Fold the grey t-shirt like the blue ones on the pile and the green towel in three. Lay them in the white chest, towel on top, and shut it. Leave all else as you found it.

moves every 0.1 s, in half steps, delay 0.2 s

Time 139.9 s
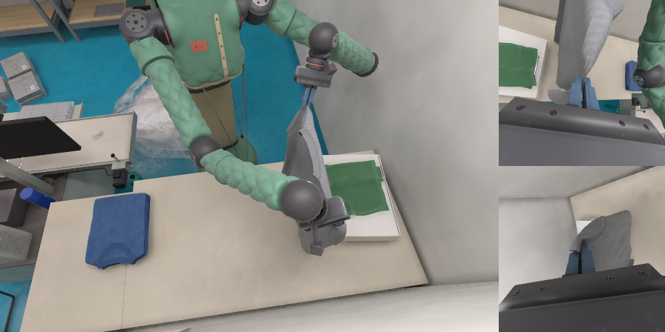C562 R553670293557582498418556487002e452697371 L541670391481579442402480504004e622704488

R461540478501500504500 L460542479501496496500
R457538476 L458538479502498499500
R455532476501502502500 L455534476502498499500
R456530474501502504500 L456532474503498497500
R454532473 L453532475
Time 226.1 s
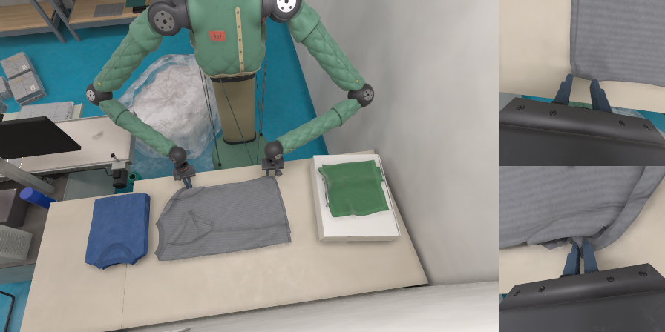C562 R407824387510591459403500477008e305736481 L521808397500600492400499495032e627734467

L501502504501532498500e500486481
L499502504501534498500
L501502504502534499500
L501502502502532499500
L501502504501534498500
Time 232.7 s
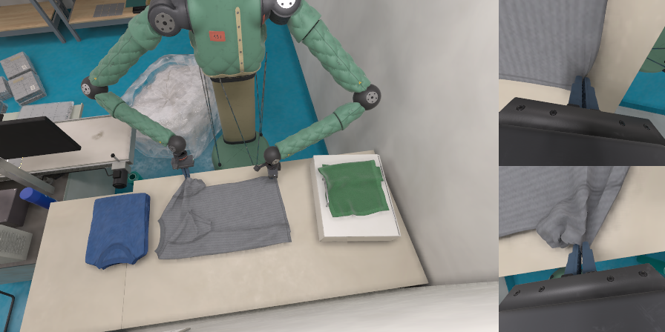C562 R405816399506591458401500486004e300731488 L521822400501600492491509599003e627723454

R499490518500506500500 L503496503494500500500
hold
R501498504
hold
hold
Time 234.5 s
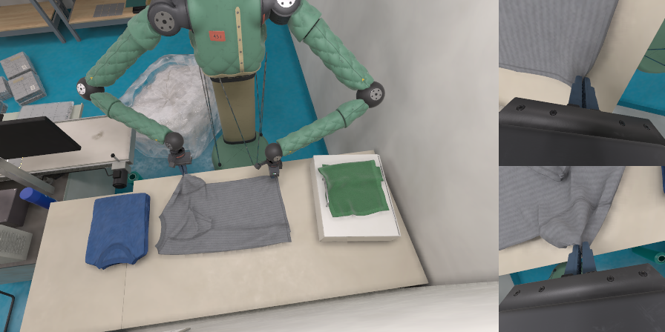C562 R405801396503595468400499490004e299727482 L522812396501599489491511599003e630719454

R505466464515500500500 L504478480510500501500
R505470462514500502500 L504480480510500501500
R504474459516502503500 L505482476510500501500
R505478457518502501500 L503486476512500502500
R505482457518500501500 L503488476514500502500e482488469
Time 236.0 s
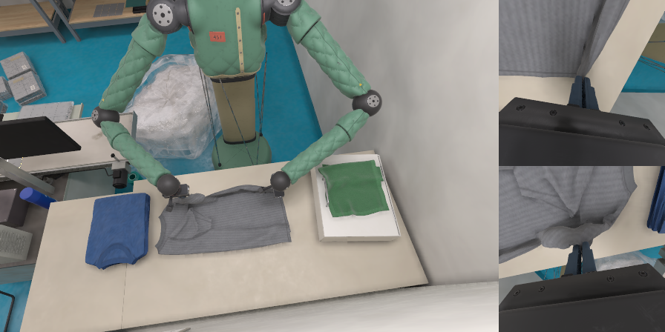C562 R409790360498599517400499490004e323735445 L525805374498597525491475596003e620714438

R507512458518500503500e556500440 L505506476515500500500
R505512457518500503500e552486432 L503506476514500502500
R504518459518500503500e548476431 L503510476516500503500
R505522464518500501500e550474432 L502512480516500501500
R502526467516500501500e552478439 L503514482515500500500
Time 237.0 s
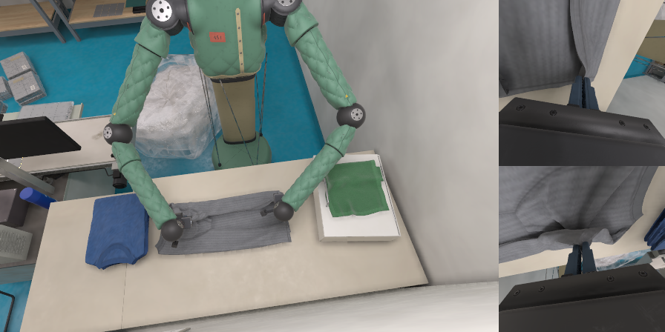C562 R411804337495586550400500490004e346730417 L526813361495584554492446584003e603719426

R504540480516500501500 L501520490514500502500
R503538484515500500500 L502520494512500502500
R503532490512500502500 L501518498508500500500
R502522494508500502500 L501512498506500500500
R502510501504500501500
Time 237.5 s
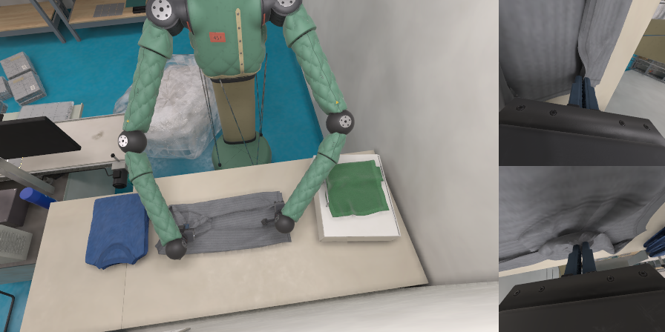C562 R411816331494576564400500491004e365730407 L526819358494576565493435575003e591723421

L501498502
R501498504
hold
hold
hold
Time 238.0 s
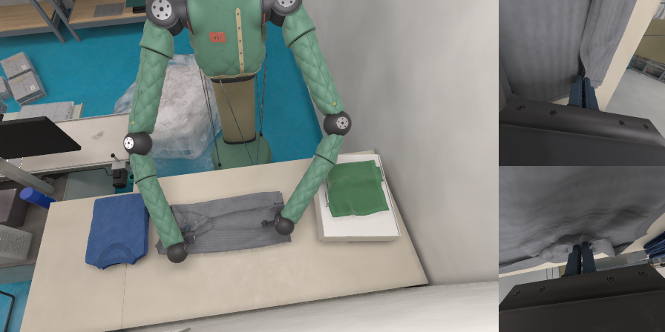C562 R411818330493574567400500491004e371730405 L526821358494575566493433574003e589724421

L500498500
hold
hold
hold
hold
R501498502500500500521 L501498502500500500519
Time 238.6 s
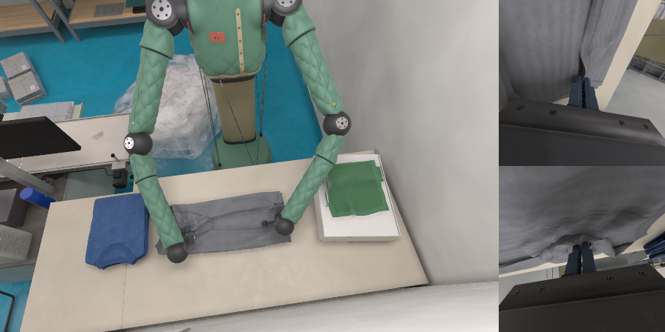C562 R411818330493574567400500491004e371730405 L526821357494575566493433574003e588724421

hold
hold
R501496504
hold
hold
hold
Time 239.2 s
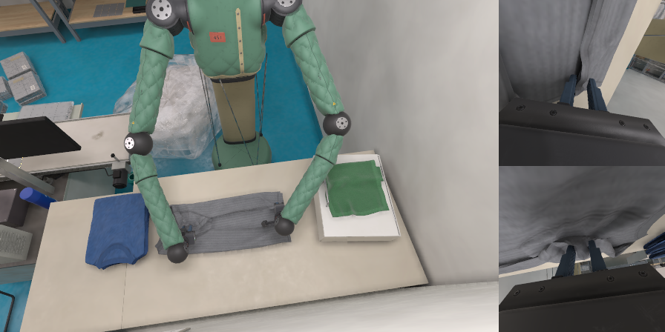C562 R411818330493574567400500490025e372730405 L526821357494574566493433574022e588724420

hold
R502484492 L500488492
R503472482 L502476480500500500508
R503460482498498499500 L499462477496500501500
R504456489496494499500 L496454480489500501500
R501456502492488500500 L493450488480500498500e517470491
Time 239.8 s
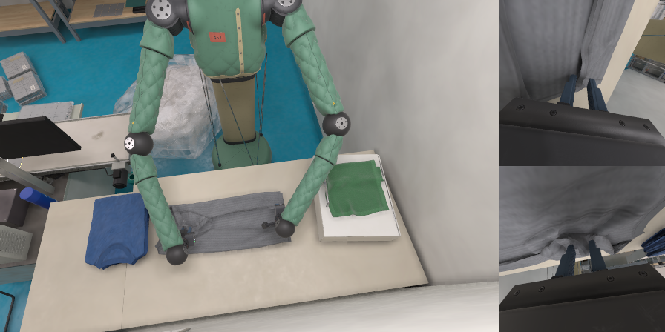C562 R412815327493574567400500490025e373729403 L526818354494575566493433574022e587723419

R502460515488484498500e477476493 L489446496470500497500
R499464523489482496500e469466493 L485444502465500498500
R501464525489480496500e469462491 L484444504465500498500
R503468526487480496500e468464494 L483446501465500498500
R503474526487482496500e473474498 L480448498465500498510
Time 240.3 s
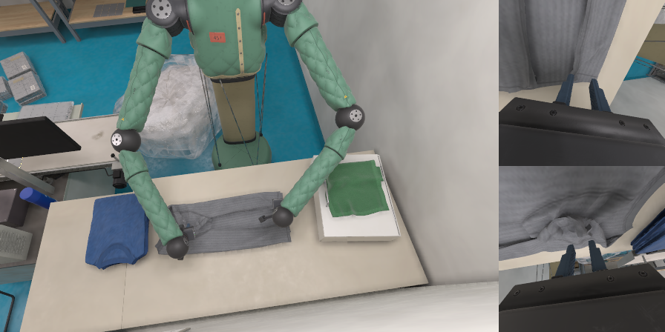C562 R412805329486580558403500477025e361723404 L523804351496589546492454588030e599714421

R504482526490484497500 L473450492473500500500
R506492529492486498500 L467450490479500500500
R508500530493486496500 L463450484484500499500
R507506531495486496500 L458450481484500499500
R509506532495486496500 L456452480485500500500
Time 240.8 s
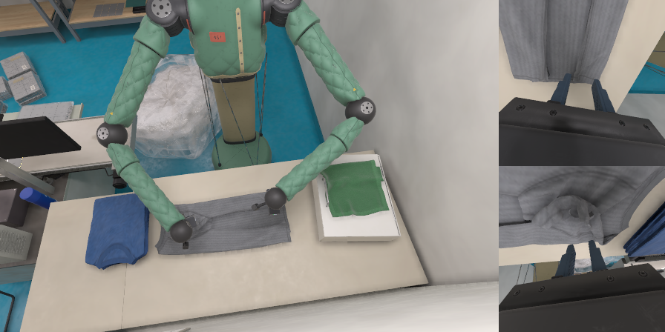C562 R413800336480586546408500461025e349716407 L516790349498598520491479597040e608707423

R509506532493488496500 L456452480486500498500
R509506532492488498500 L454450480484500497500
R510508530494486498500 L458450479484500499500
R509506526495488496500 L465460485487500500500
R507502519497492497500 L474470488492500500500
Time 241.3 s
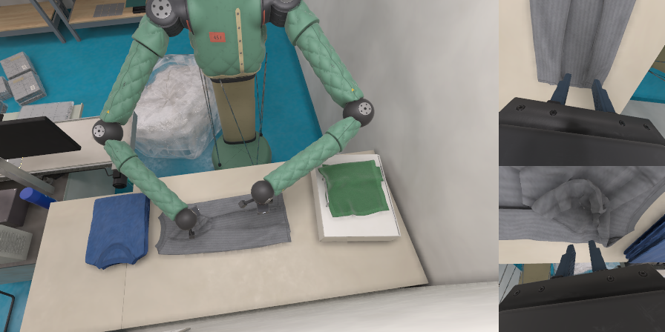C562 R415803344477590538414500449025e343717411 L504778343500600506491494599040e603703418

R505498512 L489482495494500500500
L498492499
L503498503500500500500
hold
R502498501 L501498502
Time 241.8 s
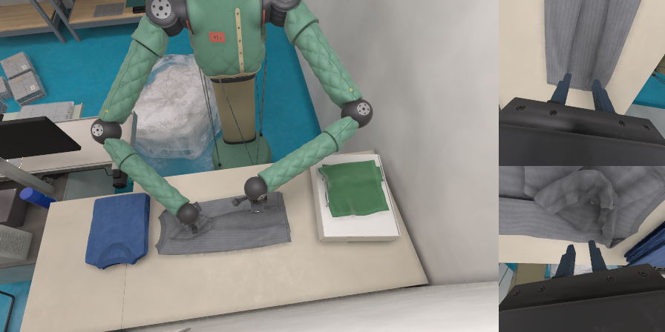C562 R416804347477591536416500445025e341718413 L499772340500600500491500600040e601701415

R499506502498502499500
R499516502496506499500
R499526502496508499500
R499532502496508499500
R498536499494510498500
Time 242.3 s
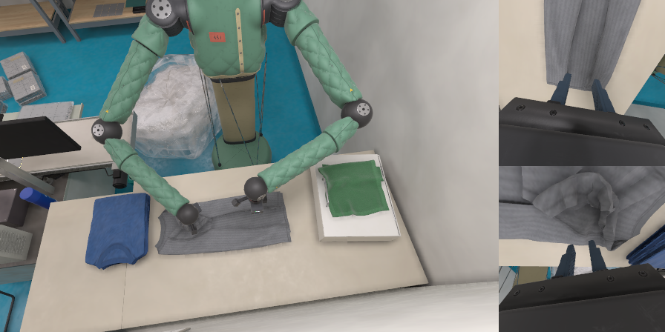C562 R416807347479591535415500448025e341719414 L499773340500600500491500600040e600701415

R499534498494510498500e518516497
R502532494497506497500e526514491 Le490498493
R504526487
R509514478
R513506472
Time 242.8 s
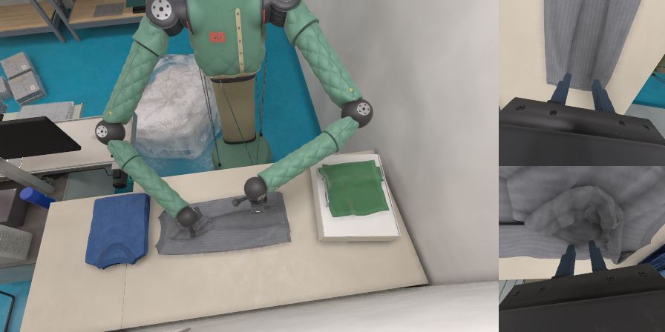C562 R415817346483593533411500454025e342722415 L499772340500600500491500600040e601700415

R514498467
R515496465
R515494465
R514494467
R514494467
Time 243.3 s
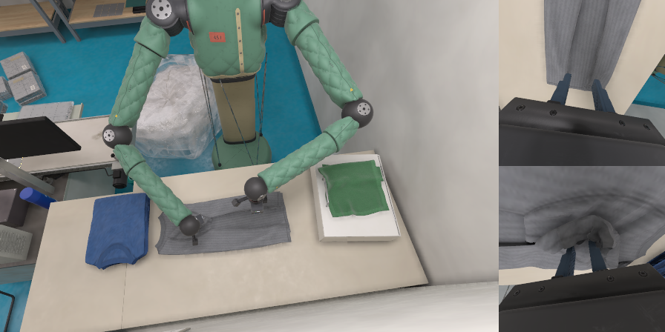C562 R419819337483593533411500454025e350724411 L499773340500600500491500600040e600700415

R514496467
R514496467
R514494467
R515494465
R515496465
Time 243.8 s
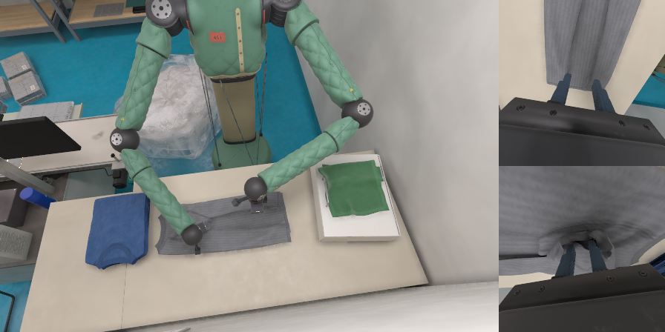C562 R422819327483593533411500454025e359724406 L499773340500600500491500600040e600700415

R514498467e566494468
R514496467
R514490469
R513484472
R511476476
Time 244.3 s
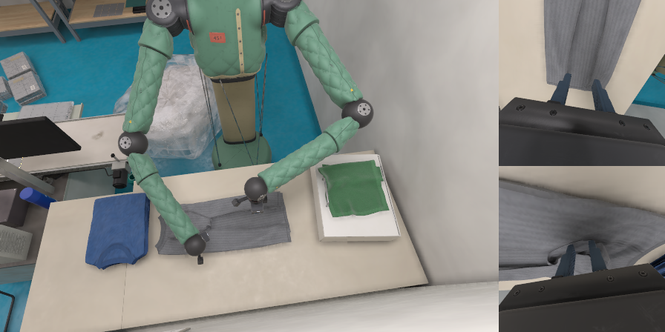C562 R426818316483593533411500454025e370722400 L499773340500600500491500600040e601700415

R508468480
R505464485498502501500
R502464492498504501500
R497464503500506500500
R491462510500506500500
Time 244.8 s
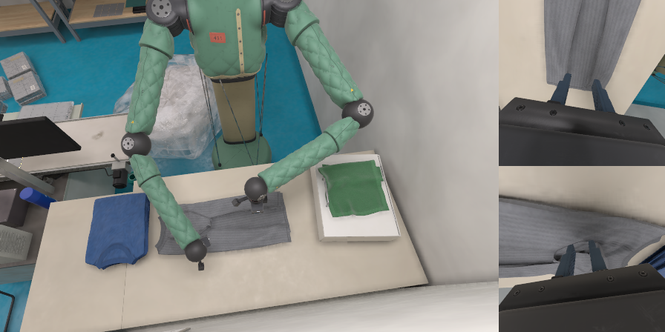C562 R429812310483593533411499455025e375719397 L499773340500600500491500600040e601700415

R488464513498508499500
R490462514498508499500
R488460513498508499500
R490460514500508500500
R490462514501508498500e497488495
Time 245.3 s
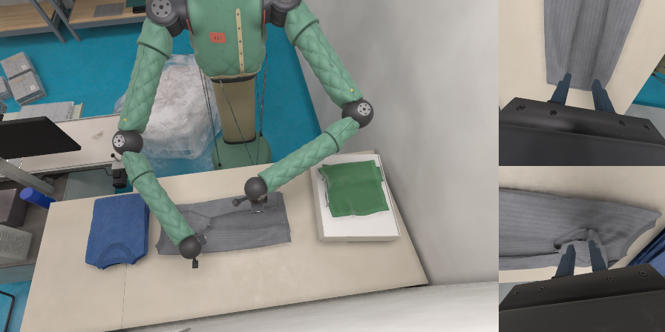C562 R426802312485593533408499461025e367717398 L499773340500600500491500600040e601700415

R492462512499508498500
R490462512498508499500
R490462514500508500500
R490462514500508500500
R490462514498508499500
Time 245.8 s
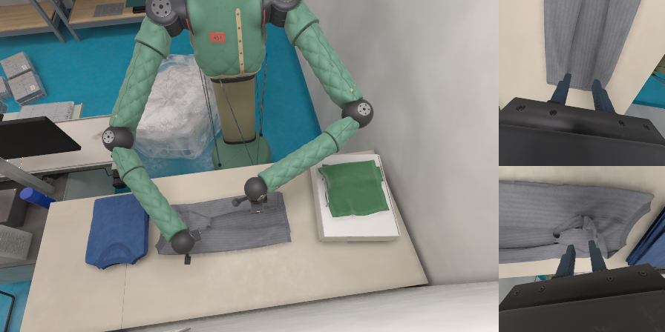C562 R423792315489594533405500468025e359713400 L499773340500600500491500600040e601700415

R495468511498506499500
R495476509500504500500
R498484506
hold
hold
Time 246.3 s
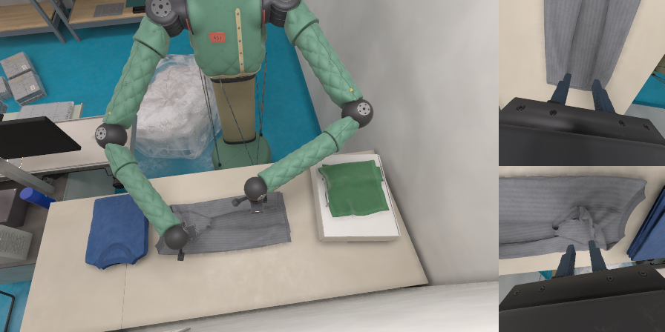C562 R420785318491594532404500473025e352711402 L499773340500600500491500600040e601700415

hold
hold
B500499501
B500498502
B501498503
B501497504
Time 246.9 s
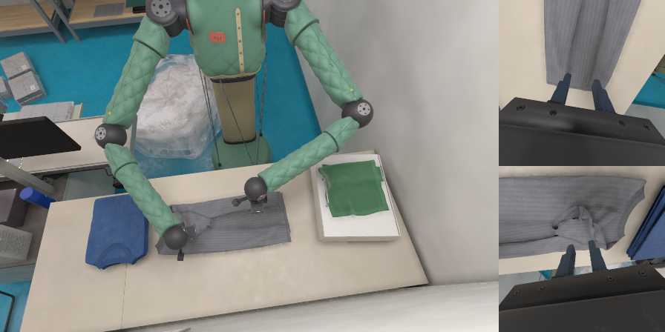C562 R421785317491594533404500473025e352711402 L499773340500600500491500600040e601700415

B501496505
B501495506
B501494507
B501494508
B501494509
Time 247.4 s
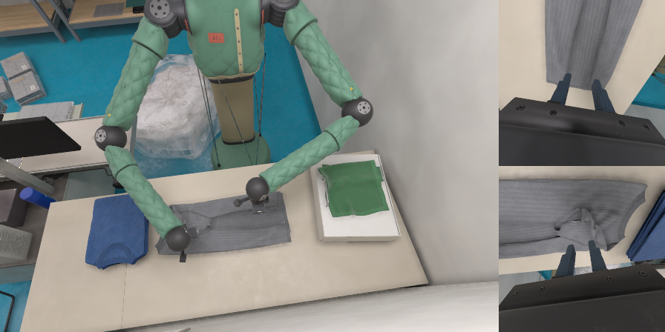C562 R423785316490594533404500471025e352711399 L501773340500600500489500599040e601700416

B501493510
B502492510
B502491511
B502491512
B502490512
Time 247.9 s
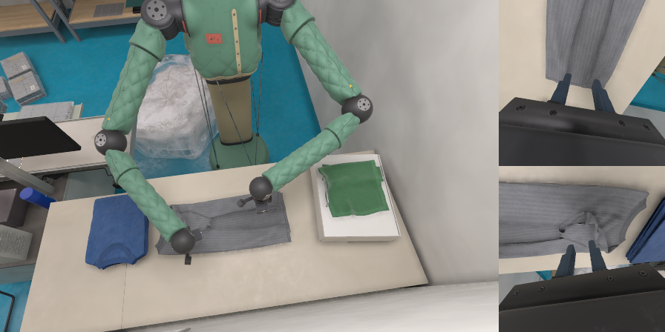C562 R427784313489594532405500468025e353711394 L504773340500600500485500599040e601700420

B502490512
B502490513
B502490513
B502490513
B502490513
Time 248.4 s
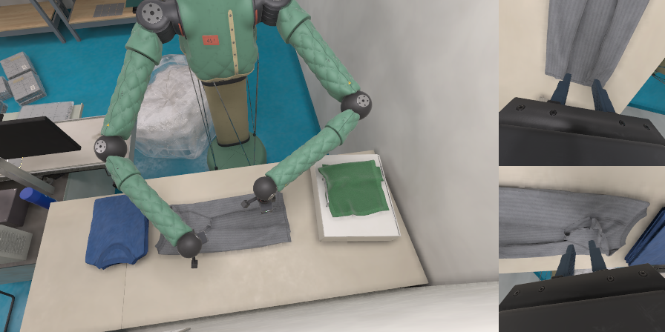C562 R432785310487594532407500463025e355711387 L508773340500600500480500598040e601700425

B502489514
B502489514
B502489513
B502490512
B503491513
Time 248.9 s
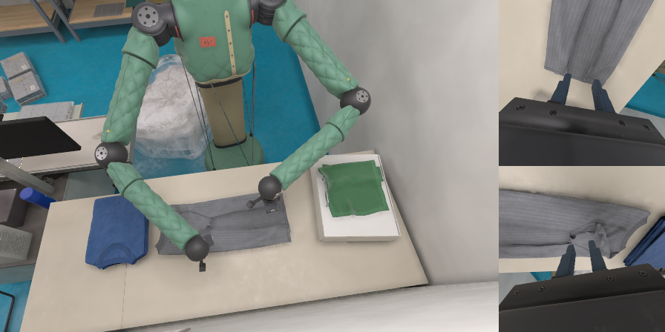C562 R438785306486594531409500458025e357711380 L512773341500600500475500597040e601700430

B502491512
B502490512
B502491512
B502492511
B501492509
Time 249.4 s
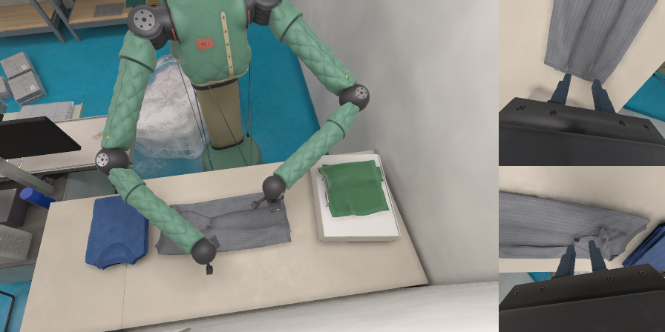C562 R444785303484594530411500454025e359711373 L516773341500600500471500596040e601700435

B501493509
B502494509
B502494507
B501495506
B500496506
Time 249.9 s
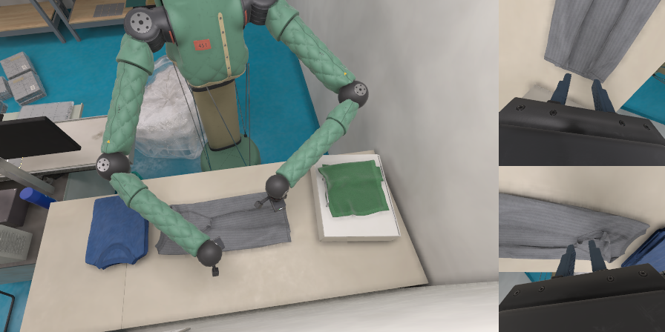C562 R448784301483594530413500451025e362711368 L519772342500600500467500595040e600700438

B500496505
B501497503
B501498502
B500499502
B500498503
